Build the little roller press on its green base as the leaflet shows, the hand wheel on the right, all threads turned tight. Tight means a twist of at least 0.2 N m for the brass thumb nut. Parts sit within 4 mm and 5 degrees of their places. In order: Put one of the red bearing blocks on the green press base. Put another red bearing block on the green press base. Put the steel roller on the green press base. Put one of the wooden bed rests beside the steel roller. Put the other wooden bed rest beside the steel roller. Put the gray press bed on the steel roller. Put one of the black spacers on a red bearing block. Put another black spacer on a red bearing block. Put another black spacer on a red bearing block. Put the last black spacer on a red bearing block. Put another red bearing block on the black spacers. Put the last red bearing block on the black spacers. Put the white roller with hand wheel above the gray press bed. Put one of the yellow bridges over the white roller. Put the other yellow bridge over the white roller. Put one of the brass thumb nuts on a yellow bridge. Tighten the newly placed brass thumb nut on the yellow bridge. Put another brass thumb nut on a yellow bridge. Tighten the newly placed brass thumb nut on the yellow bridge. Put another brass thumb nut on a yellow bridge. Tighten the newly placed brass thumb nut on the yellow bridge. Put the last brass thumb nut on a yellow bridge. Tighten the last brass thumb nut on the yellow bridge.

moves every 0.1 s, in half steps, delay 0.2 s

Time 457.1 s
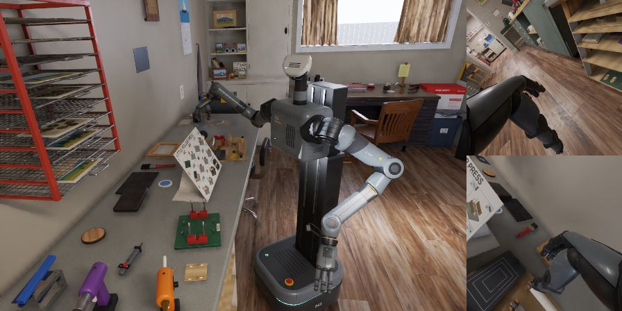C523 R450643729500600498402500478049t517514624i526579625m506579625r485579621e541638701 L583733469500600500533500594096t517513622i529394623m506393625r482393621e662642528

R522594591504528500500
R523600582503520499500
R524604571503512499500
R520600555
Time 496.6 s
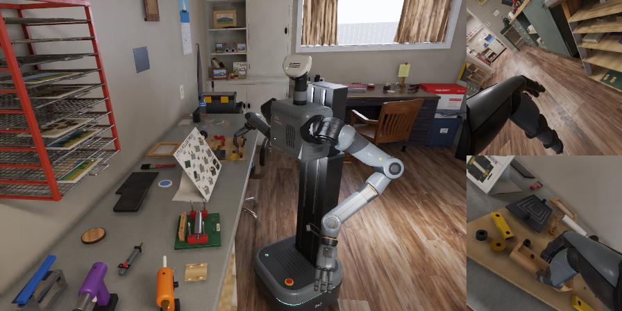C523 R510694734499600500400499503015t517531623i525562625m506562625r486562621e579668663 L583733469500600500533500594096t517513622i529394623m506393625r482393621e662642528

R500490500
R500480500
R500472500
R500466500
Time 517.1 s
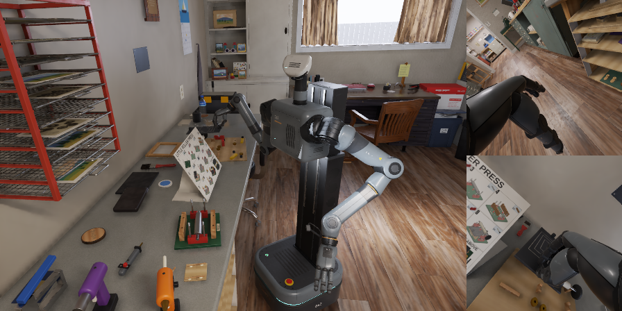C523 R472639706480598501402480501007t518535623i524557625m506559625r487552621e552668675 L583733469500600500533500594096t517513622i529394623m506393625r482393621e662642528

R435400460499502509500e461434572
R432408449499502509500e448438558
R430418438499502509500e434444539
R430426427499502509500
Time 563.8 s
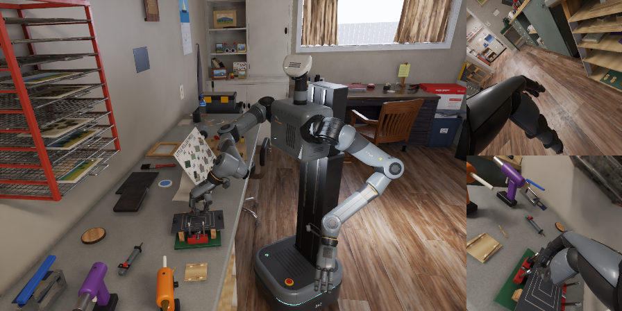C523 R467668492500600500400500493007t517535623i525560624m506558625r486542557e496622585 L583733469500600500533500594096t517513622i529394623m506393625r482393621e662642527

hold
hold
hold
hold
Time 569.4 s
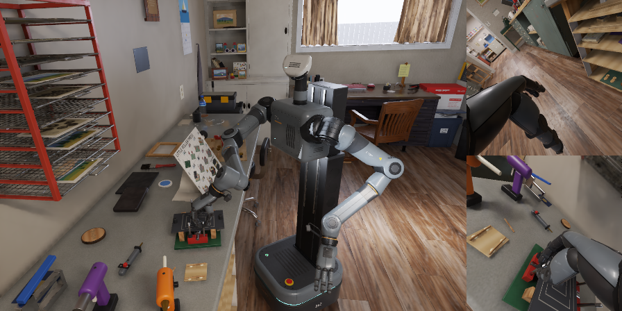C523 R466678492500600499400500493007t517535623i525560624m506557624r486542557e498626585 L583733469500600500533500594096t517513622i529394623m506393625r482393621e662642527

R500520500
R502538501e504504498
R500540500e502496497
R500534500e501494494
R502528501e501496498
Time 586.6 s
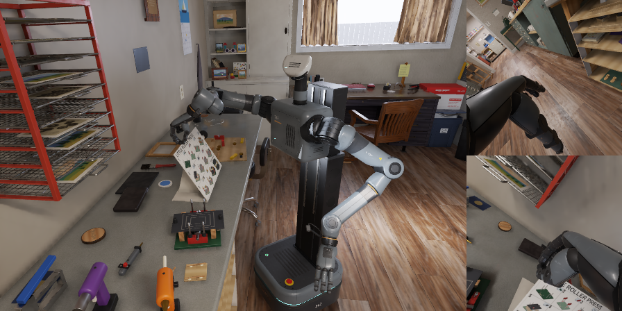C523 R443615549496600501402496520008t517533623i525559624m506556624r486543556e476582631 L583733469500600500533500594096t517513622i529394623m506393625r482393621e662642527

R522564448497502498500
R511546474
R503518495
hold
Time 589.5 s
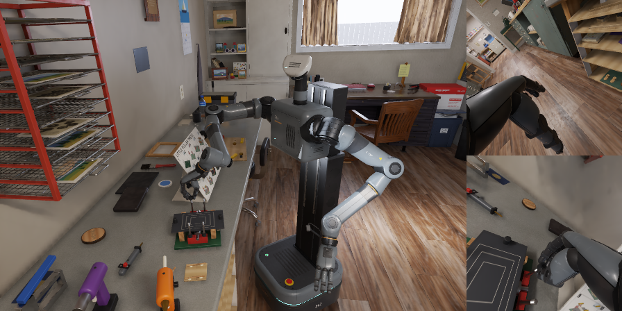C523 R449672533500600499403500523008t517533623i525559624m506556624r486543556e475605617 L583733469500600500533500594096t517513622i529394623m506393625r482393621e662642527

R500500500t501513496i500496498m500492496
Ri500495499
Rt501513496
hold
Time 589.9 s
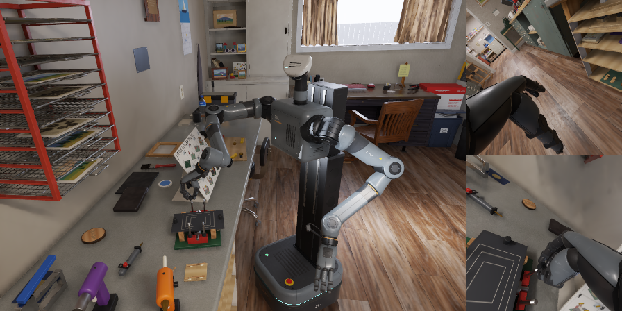C523 R449672533500600499403500523008t517533623i525559624m506556624r486543556e475605617 L583733469500600500533500594096t517513622i529394623m506393625r482393621e662642527

Ri500495498
hold
Rt501512496i500496498
R503502499t501511497m500493497
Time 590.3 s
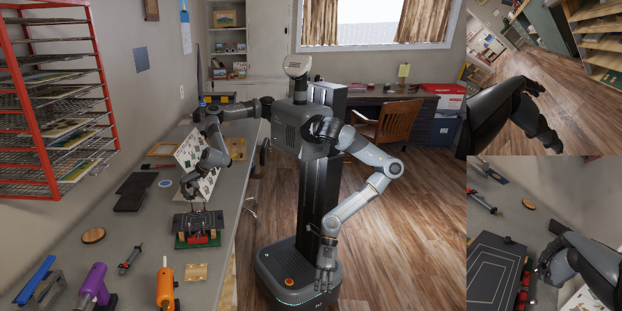C523 R449672533500600499403500523008t517533623i525559624m506556624r486543556e475605617 L583733469500600500533500594096t517513622i529394623m506393625r482393621e662642527

R504502498i500496499
Rm500493496
R501500498
Rt500508498i500497499m500494497
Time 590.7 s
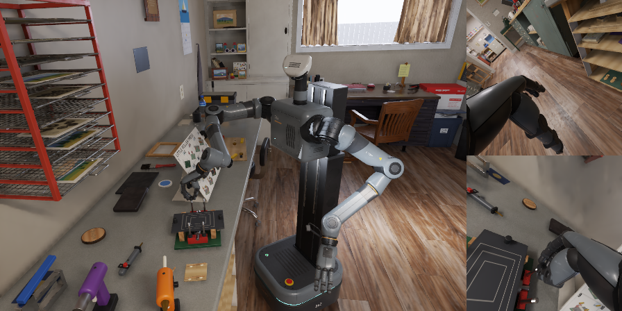C523 R449672533500600499403500523008t517533623i525559624m506556624r486543556e475605617 L583733469500600500533500594096t517513622i529394623m506393625r482393621e662642527

R502502501
R501502503
R500502504
R499502502
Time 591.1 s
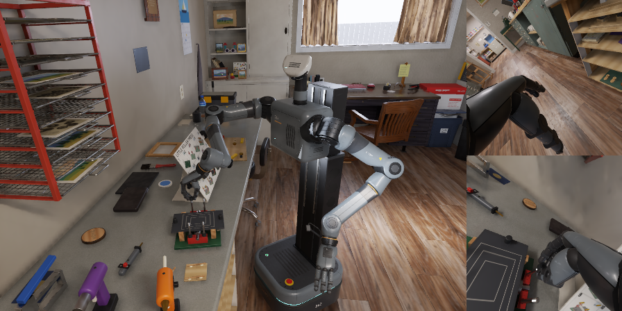C523 R450673533500600499403500523008t517533623i525559624m506556624r486543556e475605617 L583733469500600500533500594096t517513622i529394623m506393625r482393621e662642527

R497504501t500509497
R498504499
hold
R501502498
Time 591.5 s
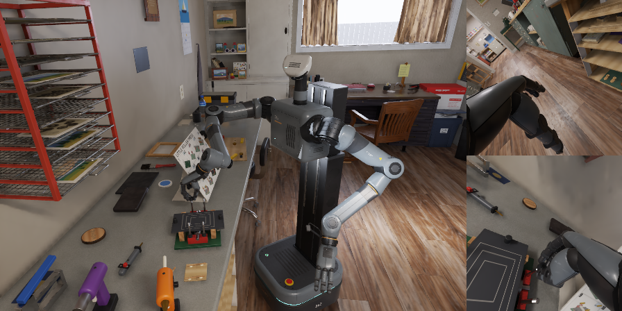C523 R449673533500600499403500523008t517533623i525559624m506557624r486543556e475606617 L583733469500600500533500594096t517513622i529394623m506393625r482393621e662642527

R503502499
R502502501
R501502503
R501502503
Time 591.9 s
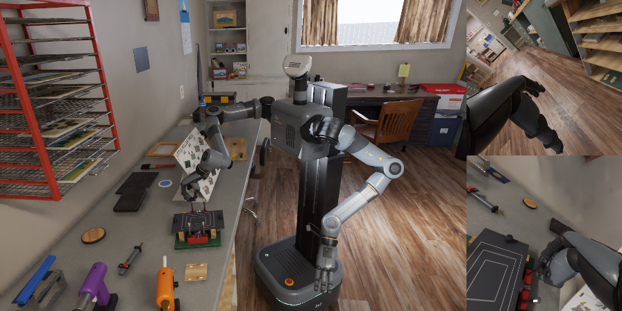C523 R450674533500600499403500523008t517533623i525559624m506557624r486543556e475606617 L583733469500600500533500594096t517513622i529394623m506393625r482393621e662642527

R499502502
R499504502i500496499
R499502502
R498500499t500510498m500493497
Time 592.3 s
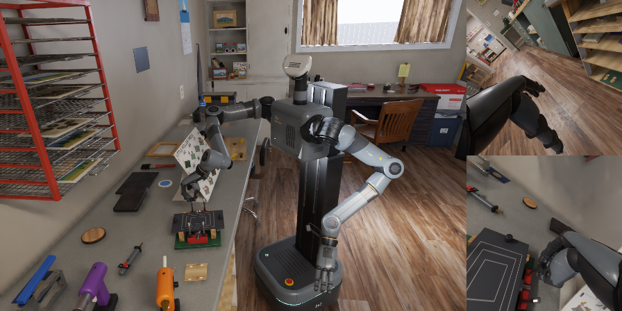C523 R449674533500600499403500523008t517533623i525560624m506556624r486543556e475606617 L583733469500600500533500594096t517513622i529394623m506393625r482393621e662642527

R498500499t500511497i500495499
R501502498i500495498
R503502499t501512496
R502502501
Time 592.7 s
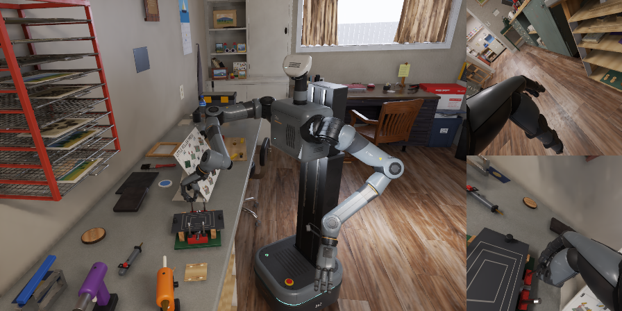C523 R449675533500600499403500523008t517533623i525559624m506556624r486543556e475606617 L583733469500600500533500594096t517513622i529394623m506393625r482393621e662642527

R501502503
hold
R499502502
R499504502
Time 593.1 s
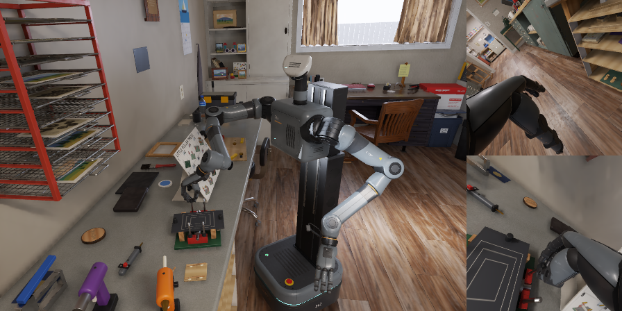C523 R450675533500600499403500523008t517534623i525560624m506557624r486543556e475607617 L583733469500600500533500594096t517513622i529394623m506393625r482393621e662642527

Rm500492496
R500502500t500512496
R500502500
R500502500t500513496i500494498
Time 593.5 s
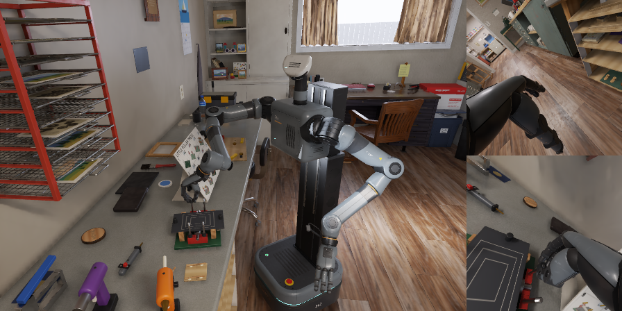C523 R449676533500600499403500523008t517534623i525559624m506556624r486543556e476607617 L583733469500600500533500594096t517513622i529394623m506393625r482393621e662642527

hold
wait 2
R500502500
hold
R501502498
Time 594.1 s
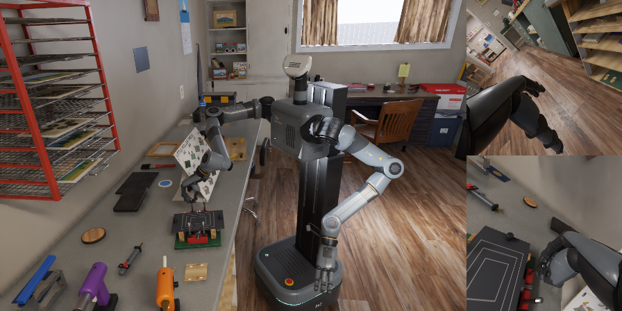C523 R449676533500600499403500523008t517534623i525559624m506556624r486543556e476607617 L583733469500600500533500594096t517513622i529394623m506393625r482393621e662642527

R501502498
hold
R502504501
R501504503
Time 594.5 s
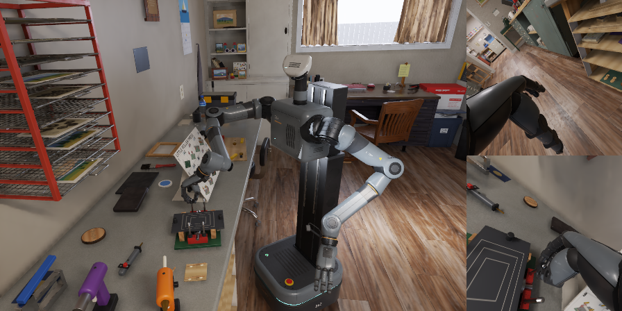C523 R450677533500600499403500523008t517534623i525559624m506556624r486543556e476608616 L583733469500600500533500594096t517513622i529394623m506393625r482393621e662642527

hold
R499502502
R497504501
hold
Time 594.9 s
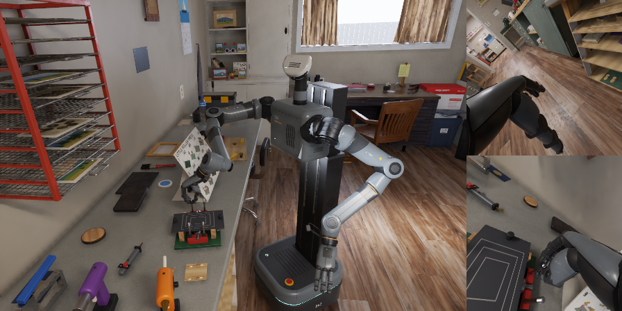C523 R450677533500600499403500523007t517534623i525559624m506556624r486543556e476608616 L583733469500600500533500594096t517513622i529394623m506393625r482393621e662642527

R499502497
R501502498
R503502499
R502502501t501510497i500496499m500493497
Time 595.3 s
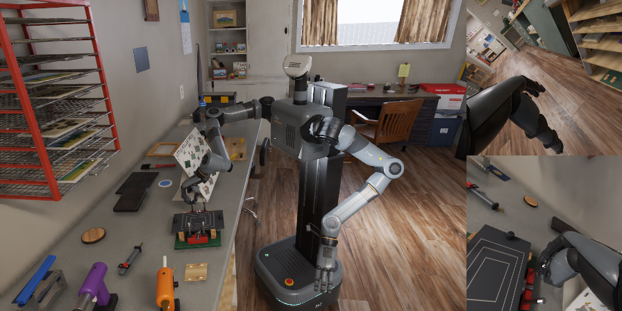C523 R449678533500600499403500523008t517534623i525559624m506556624r486543556e476608616 L583733469500600500533500594096t517513622i529394623m506393625r482393621e662642527

R502502501
R501502503
R499504502t500508498i500496499m500494497
hold
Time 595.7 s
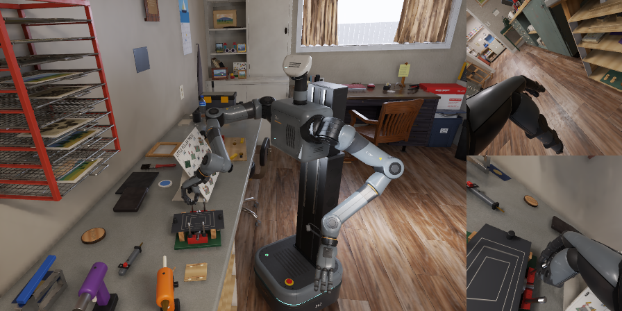C523 R450678533500600499403500523008t517534623i525560624m506557624r486543556e476609616 L583733469500600500533500594096t517513622i529394623m506393625r482393621e662642527

R497502501
R498502499
R501502498
R503502499
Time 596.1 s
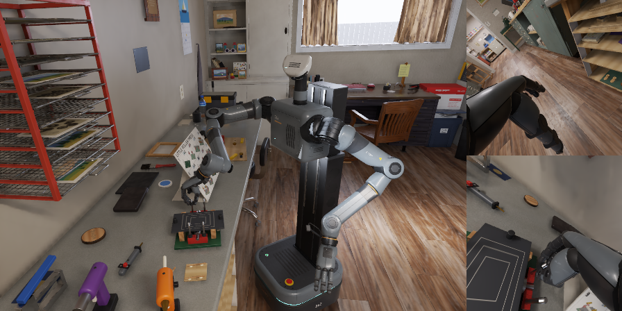C523 R449679533500600499403500523008t517533623i525559624m506556624r486543556e476609616 L583733469500600500533500594096t517513622i529394623m506393625r482393621e662642527

R502502501
hold
hold
R500518500
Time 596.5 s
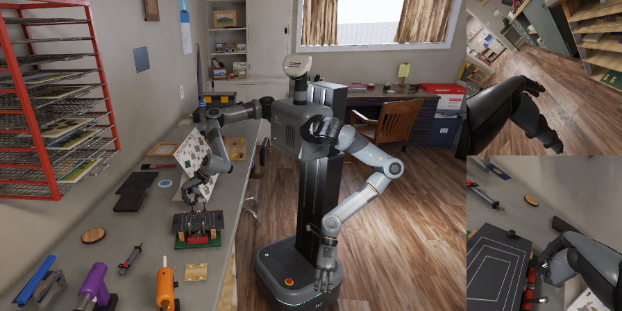C523 R449680533500600499403500523008t517533623i525559624m506556624r486543556e476609616 L583733469500600500533500594096t517513622i529394623m506393625r482393621e662642527

R500534500
R500538500
R499532502t500509497i500497499
R500526500
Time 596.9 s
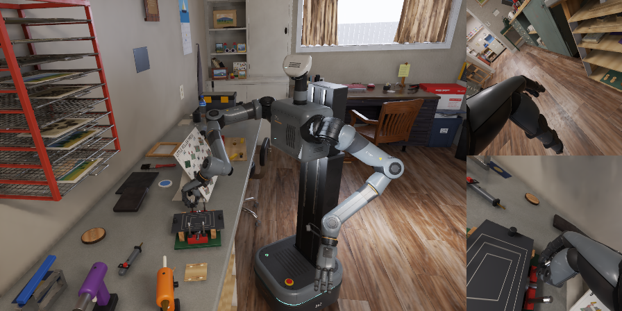C523 R449684533500600499403500523008t517533623i525559624m506556624r486543556e477612615 L583733469500600500533500594096t517513622i529394623m506393625r482393621e662642527

R500520500
hold
hold
Rt500507498m500496498
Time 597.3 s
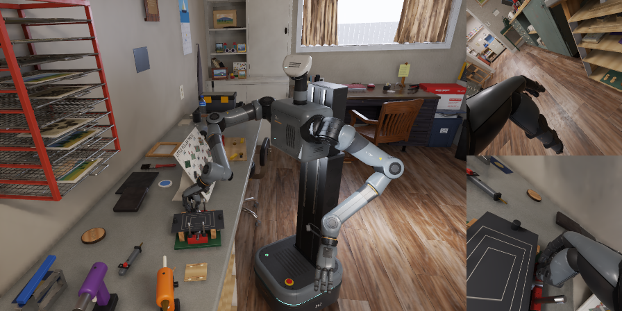C523 R449689533500600499403500523008t517533623i525559624m506556624r486543556e477615615 L583733469500600500533500594096t517513622i529394623m506393625r482393621e662642527

Rt500502500i500499500m500498500
Rt500499500i500501500m500501500
Rt500499500i500501500m500501500
R500504500t500498500i500502500m500502500
Rt500497500i500503500m500502500
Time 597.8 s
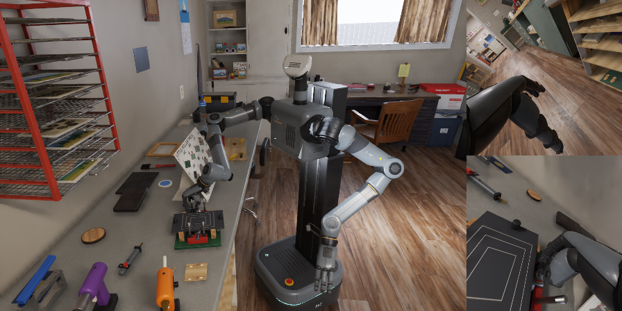C523 R449689533500600499403500523011t517532623i525561624m506558624r486543556e477615615 L583733469500600500533500594096t517513622i529394623m506393625r482393621e662642527

Rt500495500i500504500m500504500
R502498501m500504499
R502472501t500494500m500502500e496480500
R500438500t500497500m500501500
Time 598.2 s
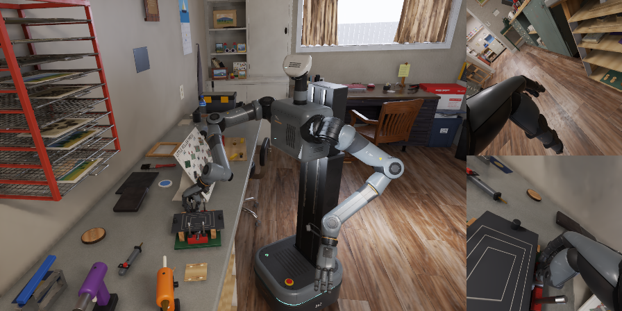C523 R449689533500600499403500523017t517529623i525564624m506561624r486543556e477615615 L583733469500600500533500594096t517513622i529394623m506393625r482393621e662642527

R503408499t500500501m500503500r500498504
R512392503503496499500i500501500m500504500r500497506
R530388512503484499500r500498507e488438530
R548390522502474497500t500501500r500499506
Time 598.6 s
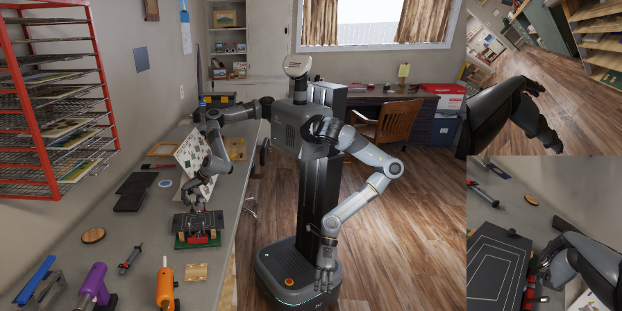C523 R450674533500600499403500522021t517526623i525565624m506564624r487542558e475606618 L583733469500600500533500594096t517513622i529394623m506393625r482393621e662642527

R555392533504466493500r500500504
R553394544507462493500r500500503
R549398554508462491500e502444577
R544400562506460490500e510446583
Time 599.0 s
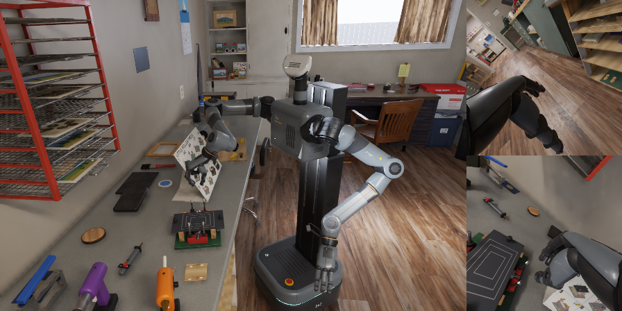C523 R460651539503600502400502501022t517527624i525566624m506566624r487540565e474593630 L583733469500600500533500594096t517513622i529394623m506393625r482393621e662642527

R537404574506460487500e519450596
R531410584506460487500
R524418592506460487500
R517426599506460487500
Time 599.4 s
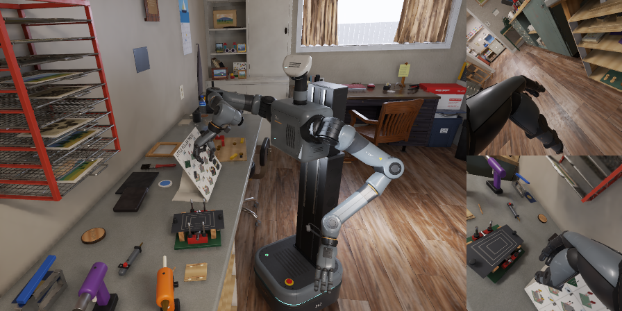C523 R471627556509599508406511469022t517528624i525566624m506566624r487540567e478583651 L583733469500600500533500594096t517513622i529394623m506393625r482393621e662642527

R511434605506460487500
R507442612504460486500
R504452617503462488500
R499462621501464487500
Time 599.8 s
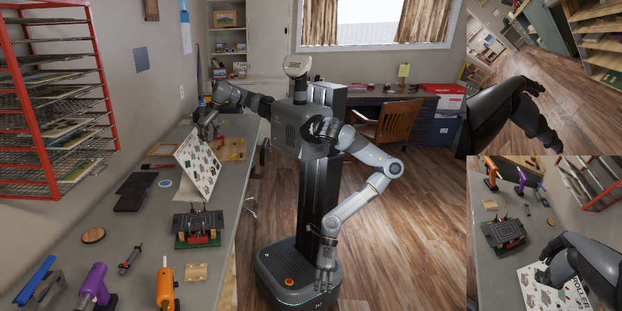C523 R474614576513598514418519445022t517528624i525566624m506566624r487540567e492578676 L583733469500600500533500594096t517513622i529394623m506393625r482393621e662642527

R497472624500464488500
R496480626499466490500
R496490626499468490500
R496500626498470492500e605502539
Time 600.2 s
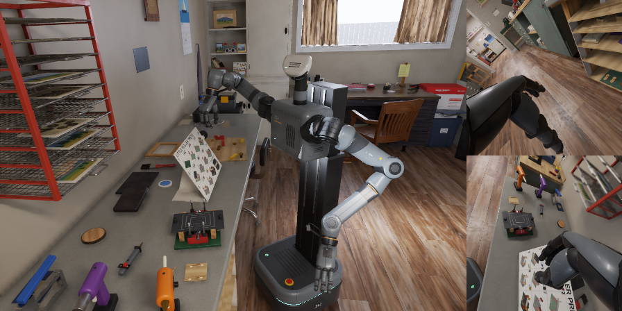C523 R475606606517597518440525424022t517528624i525566624m506566624r487540567e518575695 L583733469500600500533500594096t517513622i529394623m506393625r482393621e662642527

R497510627498482496500e603512530
R500520627498494499500e605512520
R506530625497500501500e604510510
R509534616499504502500e594512503
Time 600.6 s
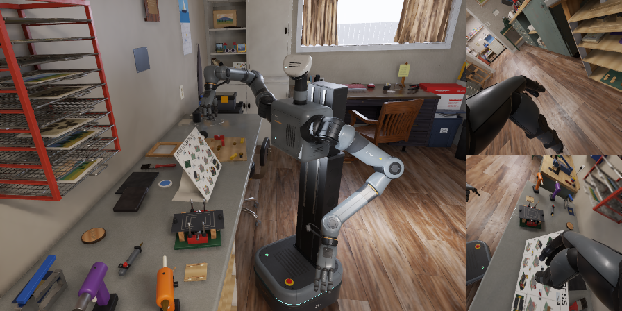C523 R475608634517597519453525415022t517528624i525566624m506566624r487540567e542576702 L583733469500600500533500594096t517513622i529394623m506393625r482393621e662642527

R510528583499504502500
R506522551501502503500e532534505
R503514530501502503500e498574518
R500508516e476592520
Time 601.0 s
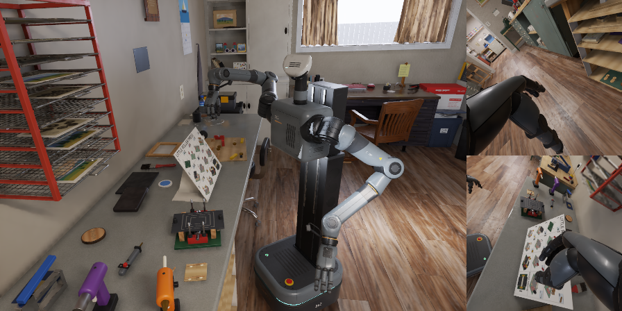C523 R477615652516597516450522416022t517528624i525566624m506566624r487540567e557581702 L583733469500600500533500594096t517513622i529394623m506393625r482393621e662642527

R499504506e477562511
Re486524503
hold
hold
